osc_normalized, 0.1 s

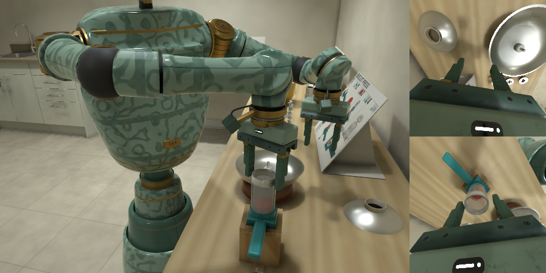R 516 26 998, 1 -2 -100, -99 -16 0, 65. L 451 302 972, -1 0 -100, -93 -36 1, 60. Base. Camera 895 -362 1318, -77 50 -39, 56 83 -4

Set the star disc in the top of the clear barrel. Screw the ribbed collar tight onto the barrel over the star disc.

[-0.002, -0.002, 0.062, 0.000, 0.007, 0.230, -0.18, 0.000, 0.000, 0.000, 0.000, 0.000, 0.000, -0.09, 0.000, 0.000, 0.000]
